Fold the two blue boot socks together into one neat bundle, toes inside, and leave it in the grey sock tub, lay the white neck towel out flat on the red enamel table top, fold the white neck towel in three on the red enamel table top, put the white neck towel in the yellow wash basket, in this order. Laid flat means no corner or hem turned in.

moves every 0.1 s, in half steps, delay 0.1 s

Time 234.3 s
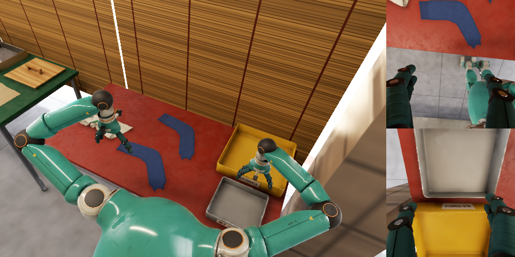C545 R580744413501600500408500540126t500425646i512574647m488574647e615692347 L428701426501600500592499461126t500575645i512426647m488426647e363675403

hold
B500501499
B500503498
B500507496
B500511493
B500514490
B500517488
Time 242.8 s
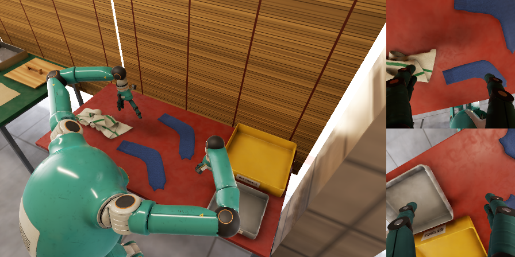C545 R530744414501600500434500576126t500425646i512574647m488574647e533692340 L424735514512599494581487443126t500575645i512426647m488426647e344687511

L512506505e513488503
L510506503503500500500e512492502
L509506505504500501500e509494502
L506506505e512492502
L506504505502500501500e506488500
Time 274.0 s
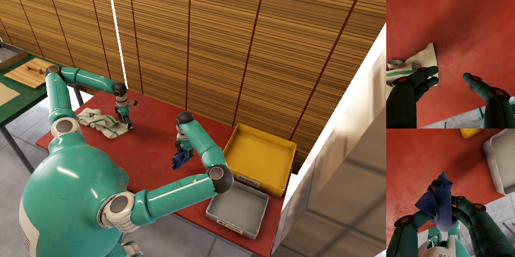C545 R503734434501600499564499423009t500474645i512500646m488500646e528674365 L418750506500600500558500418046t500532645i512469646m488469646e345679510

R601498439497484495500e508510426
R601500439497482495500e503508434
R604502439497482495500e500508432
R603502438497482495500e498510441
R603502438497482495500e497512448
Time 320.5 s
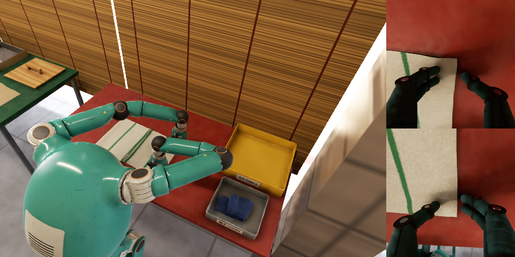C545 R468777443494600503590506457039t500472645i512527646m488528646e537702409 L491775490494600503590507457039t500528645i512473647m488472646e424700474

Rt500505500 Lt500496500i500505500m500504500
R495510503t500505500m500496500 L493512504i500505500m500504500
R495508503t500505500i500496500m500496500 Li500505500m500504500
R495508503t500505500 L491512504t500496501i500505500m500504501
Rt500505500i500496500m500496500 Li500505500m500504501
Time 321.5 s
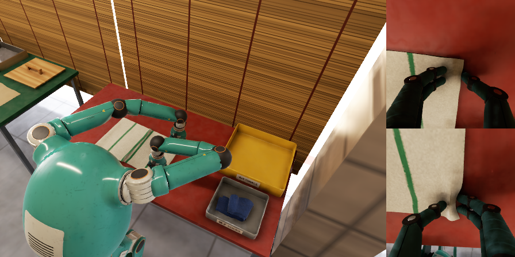C545 R467777444494600503590506457017t500484645i512519646m488519646e536702411 L490775490495600503590506457027t500529645i512486647m488484647e422699476

R497508504t500504500i500496500m500495500 L493512504i500506500m500505500
R499508503t500504500i500496500m500496500 L493512504i500506500m500505500
R499508503t500504500i500496500m500496500 Li500506500m500505500
Rt500499500i500496500m500496500e498498505 L493512504t500499500i500506500m500505500
R500508500i500496501m500496501 Li500506500m500505500
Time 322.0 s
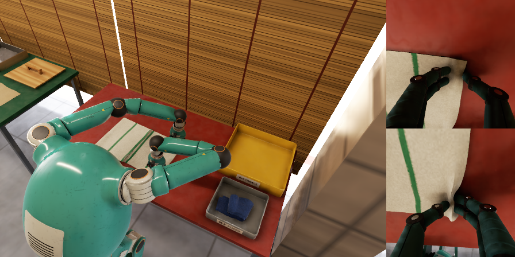C545 R465777444494600503590507457006t500490645i512513646m488513646e535703412 L489775491495600503590506457023t500532646i512493647m488491647e421698477

R500508500t500497501i500496501m500496501 L493514504t500499500i500506500m500505500
R497506504i500496500m500496500 L493512504t500499500m500505500
R494494505499500498500i500495500m500495500 L491500504498500501500m500505500
R490480507498500496500i500495500m500494500 L487486506497500499500t500494499i500504498m500503499
R487464506496500493500i500495500m500494500 L486466507497500495500t500485496i500509495m500508495
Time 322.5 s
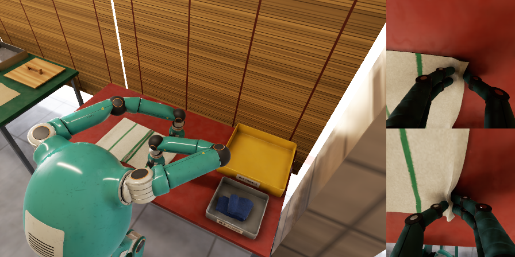C545 R465776445495600503590506457003t500487645i512508647m488508647e535702414 L487775492495600502590505457016t500532646i512500646m488499646e420697479

R489454505496500491500i500494500m500494500 L487454506496500493500t500477493i500515492m500514492
R491462504t500505498i500496498m500496498 L489460505497500495500t500479493i500514493m500514493
R493476504498500496500t500514495i500490495m500489495 L493476504498500496500t500504503i500492504m500495504
R496488502t500522489i500484491m500484491 L498490501t500503504
Rt500524488i500482491m500482490 Lt500502503i500488504m500489504
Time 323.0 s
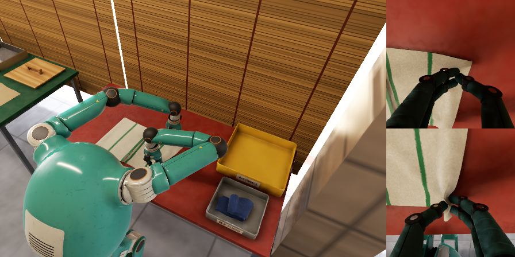C545 R462767446500600501590500457000t500488646i512504647m488504647e531697420 L485766493500600500590500457000t500518643i512506644m488506643e414689485

Ri500483491 Lt500498501
Lt500496500m500495501
R500500500 L500500500t500495500
Lt500495500
Lt500495500
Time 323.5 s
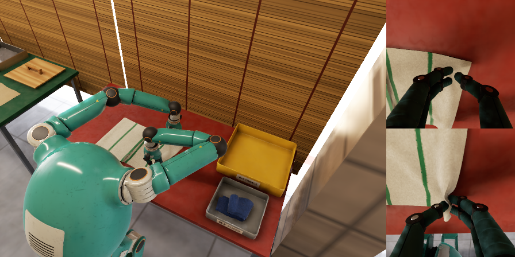C545 R462767446500600500590500457000t500489645i512503646m488504647e531696420 L485766493500600500590500457001t500515645i512496647m488496646e413689485

Lt500495500
Lt500495500
Lt500495500
Lt500495500
Lt500493496i500506497m500506497
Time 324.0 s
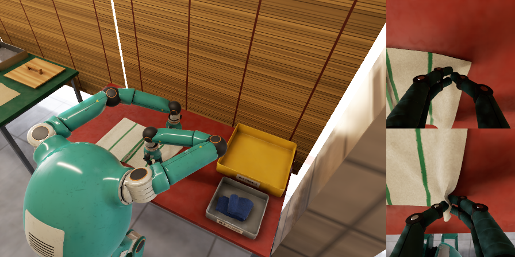C545 R462766446500600501590500457000t500489645i512503646m488504647e531696420 L485766493500600500590500457000t500508645i512496647m488496647e414689485

Lt500487492i500512494m500512494
Lt500483490i500515492m500515492
Lt500488494i500510495m500510495
Lt500495498i500504498m500504498
Lt500502501i500499501m500499501
Li500499500
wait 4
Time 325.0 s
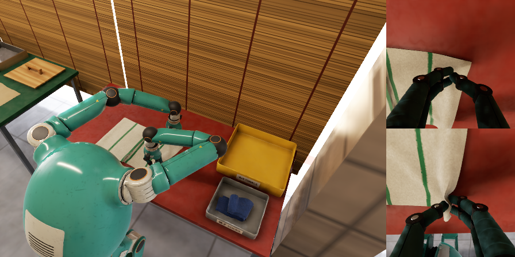C545 R462767446500600500590500457000t500489645i512503646m488504647e531696420 L485766493500600500590500457000t500506645i512497646m488497646e414689485

hold
Lt500499500i500501500m500501499
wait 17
L502502499t500502500i500498500m500498500
L503502496500502500500t500513501i500487501m500487501
L504504494501504502500t500518501i500478501m500481501
L505504493502506504500t500522501i500475501m500476501
L507506492502506504500t500516500i500482500m500482500
L509506491501506502500
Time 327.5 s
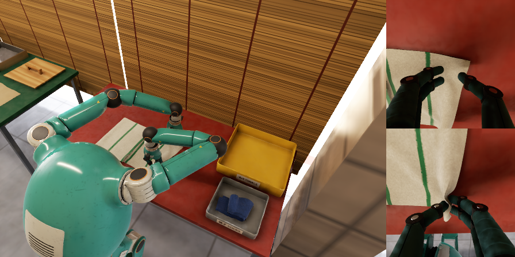C545 R462767446500600500590500457000t500489645i512503646m488504647e531696420 L486767492498600501589502454033t500526646i512475647m488477647e415690484

L509508491503506501500
L507506492504506503500m500498500
L506506490502506504500
L509506491502506504500
L509508491501506502500
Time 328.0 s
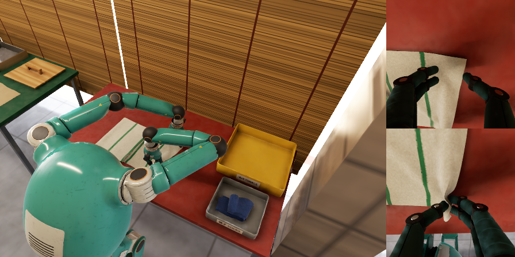C545 R462767446500600500590500457000t500489645i512503646m488504647e531696420 L488768489496600503586505449045t500532645i512469647m488470647e418692481

L509506491501506502500
L507506492502506504500
L508510489502506504500
L506516490502506504500
L506524490t500496500i500505500m500504500
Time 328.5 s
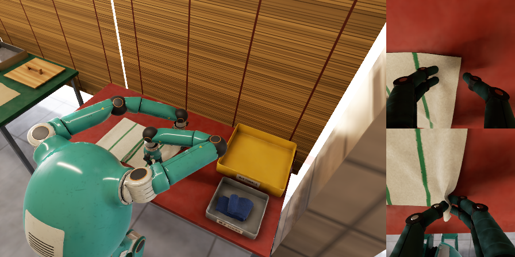C545 R462767446500600500590500457000t500489645i512503646m488504647e531696420 L490771487493600504583508444045t500532645i512469647m488470647e422695476

L504530496501502502500t500495500i500506500m500505500
L502532499500502500500t500495500m500505500
L498520501t500495500i500506500m500505500
L495514503t500496501i500506500m500505500
Li500506500m500505500
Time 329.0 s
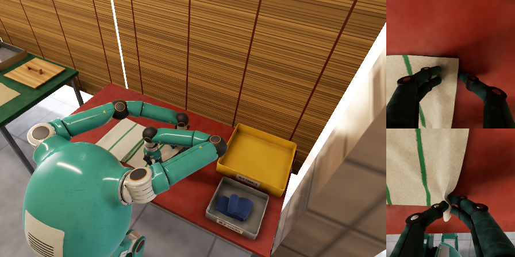C545 R462766446500600501590500457000t500489645i512503646m488504647e531696420 L491775486494600505582508443034t500527645i512476647m488476647e424699474

L494514505t500496500i500506499m500505500
L490514507t500495500i500506500m500505500
Lt500495500i500506500m500505500
L491514504i500505500m500505500
L491512504t500496500i500506499m500505500
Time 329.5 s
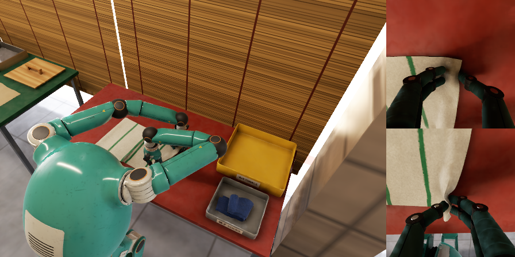C545 R462767446500600500590500457000t500489645i512503646m488504647e531697420 L491775486494600504582507443022t500523645i512483647m488483647e423698475

Lt500496500i500506499m500505500
L493512504t500496500i500506500m500505500
L493512504t500496500m500505500
Li500505500m500505500
L494512501t500496500i500505500m500504500
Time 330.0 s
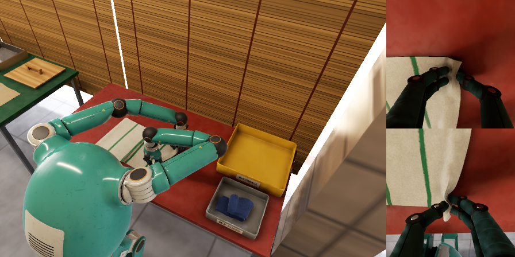C545 R462767446500600501590500457000t500489645i512503646m488504647e531696420 L489776487493600505582508443011t500518645i512490647m488490646e422698476

L494512501i500505500m500504500
L495512503t500496500i500505500m500504500
L495512503t500496500i500504500m500504500
Li500502500m500504500
L495510503t500495500i500499500m500504500
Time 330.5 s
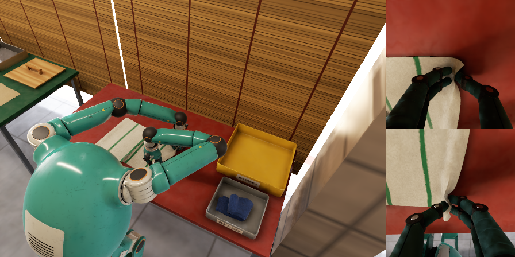C545 R462767446500600501590500457000t500489645i512503646m488504647e531696420 L489775488493600505582508443004t500516645i512495647m488495646e422697477

L492500506499494498500t500499500i500501500m500501500
L490488512498488496500t500491496i500507497m500506497
L491468518495484494500t500483492i500514494m500512494
L494452519493480490500t500477488i500518491m500517491
L496458513496482491500t500478489
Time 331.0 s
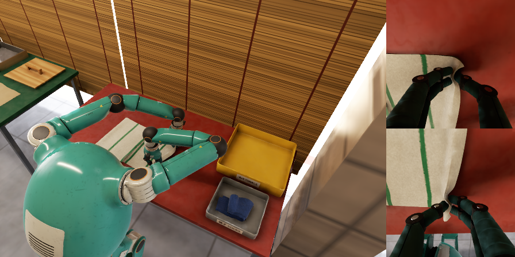C545 R462767446500600501590500457000t500489645i512503646m488503647e531696420 L487771490497600502587504451000t500514645i512497646m488497646e418694481

L496474509497488495500
L498488505
hold
hold
hold
hold
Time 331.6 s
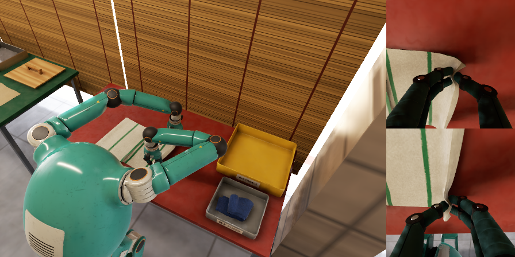C545 R462767446500600501590500457000t500489645i512503646m488503647e531696420 L486766492500600500590500457000t500513645i512497646m488498646e415690484

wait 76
R491488504 L492488506
R482474509499500498500 L483474511
R467456519 L470454520499500498500
R453442526498500496500 L455444527496500497500
R438436533498500496500 L440438537
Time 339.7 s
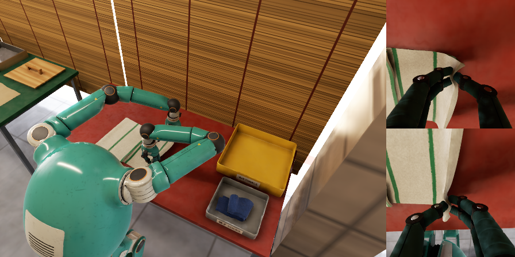C545 R458761448501600500590500457000t500489645i512503646m488503647e528694424 L483761494501600500590499457000t500513645i512497646m488497646e410686487

R426440540496500497500 L429442542498500496500
R417448544496500497500e417464571 L421450547498500496500e414452539
R412458547498500496500 L416456551496498497500
R408468549498498496500 L412466553496498497500
R406476549498498496500 L410476552
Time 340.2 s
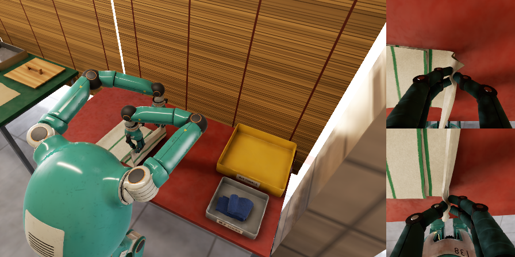C545 R439746459504600498590496457000t500489645i512503647m488504647e508685442 L464746505504600498590496457000t500513645i512497646m488497646e390673498

R405488548498500496500 L411488554498500496500
R407502547 L412500553498500496500
R409516546499500498500 L414514552498500496500e419504516
R413524546499500498500 L418524550496500497500
R420534540499498498500 L425530547498500496500
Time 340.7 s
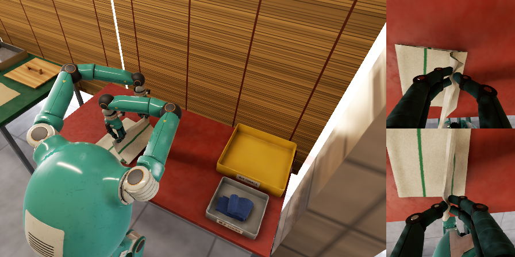C545 R414744472507600496590492457000t500489645i512503647m488504647e482684455 L440744518507600496590492457000t500513645i512497646m488497646e365672504

R427540537499498498500 L432536543498500496500
R437542531 L443540538
R446546527500500500500 L452544533499500498500
R454550521500500500500 L462548526
R460552518500498500500 L467548523
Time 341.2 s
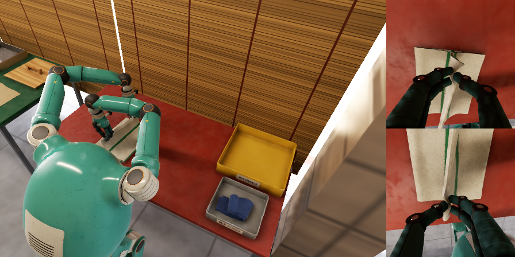C545 R397754482510599494589489457000t500489645i512504647m488504647e460690458 L423754528509599494590489457000t500513645i512498646m488497646e350677506

R465552515 L471550523501500497500
R469552513 L475550522e486518503
R468554512 L474550520
R470550511t500522489m500483491 L476544519t500480490i500515492m500515492
R477534507t500513493i500492495m500492495 L484530517502498499500t500487494i500506496m500506496
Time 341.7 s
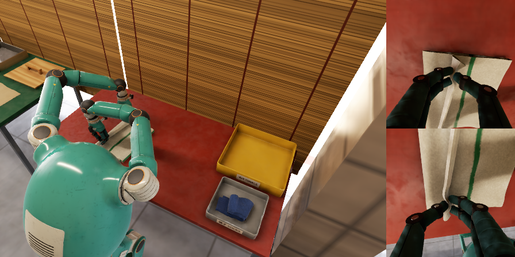C545 R388768486511599494589488457000t500489645i512504647m488504647e448699458 L414767532509599494589489457000t500513645i512498646m488497646e345683507

R486518503502500504500t500497498i500509499m500509499 L493516513503498501500t500502499i500489500m500489500
R491508500t500485500i500520500m500520500 L497506508504500503500t500513500i500479501m500483500
R496504500503498505500t500483501i500519500m500522500 L498502505504500503500t500516501i500480501m500480500
R498500505t500486501i500516500 L496502502502500504500i500484501m500483501
R498500505503500505500t500495500i500508500m500507500 L496500502502500504500t500505501i500492500m500491501
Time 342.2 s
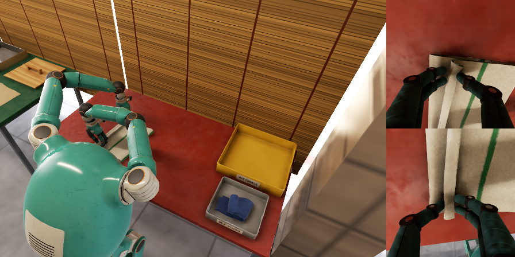C545 R384772487508600495590490457025t500478645i512519647m488519646e444702457 L411771535508600495590491457024t500523645i512481646m488483646e345685507

R496500504503500505500t500499500i500503500 L495500503503500505500t500501500i500497500
R497500504 L495500503503500505500
R496500502502500504500 L496500502502500504500
R493500504503500505500t500495500i500504500m500504500 L494500505502500504500t500504500i500496500m500496500
R480498510503500505500 L481498512503500505500i500495500m500495500
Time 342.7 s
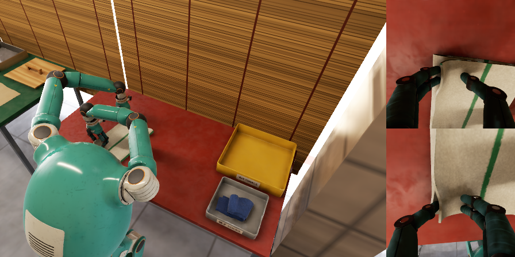C545 R383772489505600497590495457037t500473645i512527646m488526646e446702457 L410771536504600497590495457037t500528645i512474647m488474647e346685507

R471490514503500505500i500504500m500504500 L472490516504500507500i500496500m500496500
R476466510503500505500t500490500i500510500m500511500 L477466512504500504500t500510500i500490500m500490500
R491444504t500489500i500511500m500512500 L490444503t500512500i500489500m500489500
R502446499 L501444497501500502500
R504464498i500505500 L503462496t500505500
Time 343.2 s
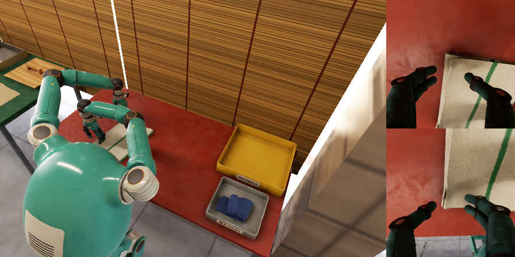C545 R378766491500600499590500457058t500462645i512536647m488537647e443699457 L405765538501600500590499457057t500538646i512464647m488464647e343681506

R504482498 L502482499
R502494499500500500500
Li500499500
hold
R500502500 L502502499
R501512502498504496500 L501512497497504495500
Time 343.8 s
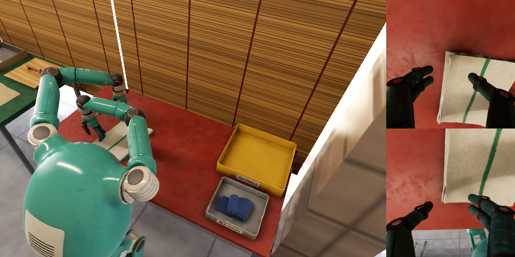C545 R378761490500600500590500457067t500458645i512541647m488541646e445696457 L406759537500600500590500457066t500543645i512459647m488459647e342679505

R502526504496508491500 L500526496495506489500
R502546508492510484500 L498546492490510485500e483522502
R504560512489512479500 L499560489488514481500
R504562507492510484500 L498562492492510484500
R503554501496506493500t500505500i500496500m500496500 L499556494496506491500t500496500i500504500m500504500
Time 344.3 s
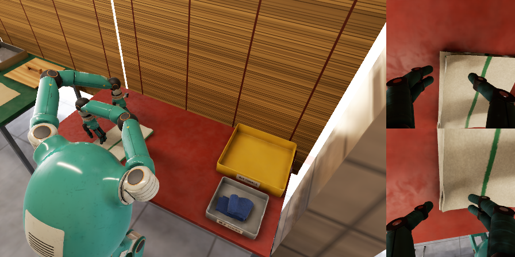C545 R379769492510599493586488451067t500458645i512541647m488541646e434702454 L406768536510599494586488451067t500543646i512459647m488459647e339684506

R504532500500502496500i500495500m500495500 L503532496497502495500t500495500i500505500m500505500
R504516498t500505501i500495500m500495500 L505514497498500496500t500495500i500505500m500505500
R505516497497500495500t500505501i500495500m500495500 L504516496496500496500t500495500i500505500m500505500
R507516496i500495500m500495500 Lt500495500i500505500m500505500
R509516496495500494500i500495500m500495500 L504514496496500496500t500495500i500505501m500505501
